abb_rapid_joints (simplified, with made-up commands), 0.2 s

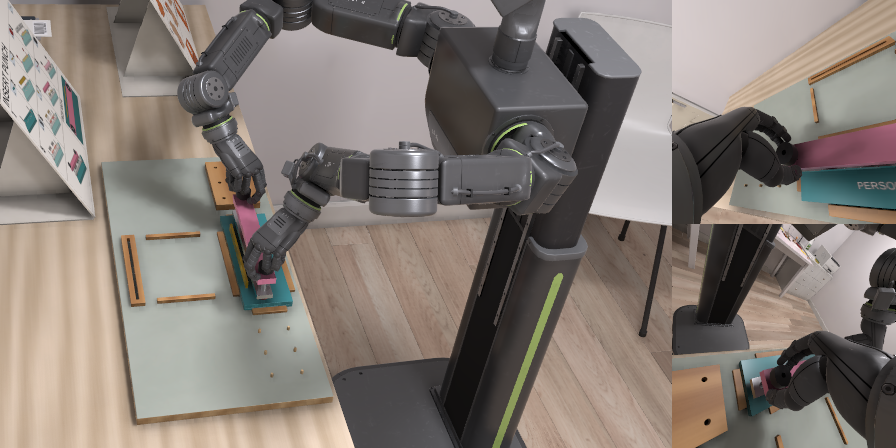R joints 94 36 -108 88 132 -71 -92, 463 -106 99, 0 -1 -100, -66 75 0, 34, tips 12 16 104, 20 63 105, 5 62 105, -9 33 56, -18 33 50. L joints 111 25 -127 123 60 -78 131, 465 101 97, -1 -2 -100, -89 -45 2, 34, tips 12 -16 104, 20 -62 105, 6 -62 105, -9 -34 55, -18 -33 50. Torso joints 689. Base. Camera 827 1305 1208, -29 -73 -62, -96 26 14
T_ROB_R: MoveAbsJ [93.6,36.2,-108.2,88.3,131.8,-71.3,-91.6], v10, fine, tool0;
T_ROB_R: g_MoveTo 33.7;
T_ROB_R: Set_thumb [12.3,16.1,104.3];
T_ROB_R: Set_index [19.6,62.5,105.1];
T_ROB_R: Set_middle [5.2,62.2,104.7];
T_ROB_R: Set_ring [-8.7,33.4,55.7];
T_ROB_R: Set_little [-17.7,32.9,49.7];
T_ROB_L: MoveAbsJ [110.7,24.6,-126.7,122.5,59.7,-77.7,131.4], v10, fine, tool0;
T_ROB_L: g_MoveTo 33.5;
T_ROB_L: Set_thumb [12.2,-16.0,104.3];
T_ROB_L: Set_index [19.6,-62.0,105.3];
T_ROB_L: Set_middle [5.8,-62.3,105.5];
T_ROB_L: Set_ring [-8.6,-33.8,55.4];
T_ROB_L: Set_little [-18.1,-32.8,49.9];
Set_torso [688.5];
Set_base [0.0,0.0,0.0];

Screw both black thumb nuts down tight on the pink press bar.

T_ROB_R: MoveAbsJ [95.2,29.9,-111.2,82.5,133.9,-80.8,-107.1], v150, fine, tool0;
T_ROB_R: g_MoveTo 34.0;
T_ROB_R: Set_thumb [12.4,16.2,104.3];
T_ROB_R: Set_index [19.5,62.6,105.1];
T_ROB_R: Set_middle [5.2,62.2,104.6];
T_ROB_R: Set_little [-17.3,32.9,49.8];
T_ROB_L: MoveAbsJ [113.9,16.3,-129.6,117.2,72.7,-80.6,145.7], v200, fine, tool0;
T_ROB_L: g_MoveTo 33.7;
T_ROB_L: Set_thumb [12.4,-16.1,104.3];
T_ROB_L: Set_middle [5.8,-62.4,105.5];
T_ROB_L: Set_ring [-8.6,-33.8,55.0];
T_ROB_L: Set_little [-17.5,-32.9,49.4];
Set_torso [689.4];
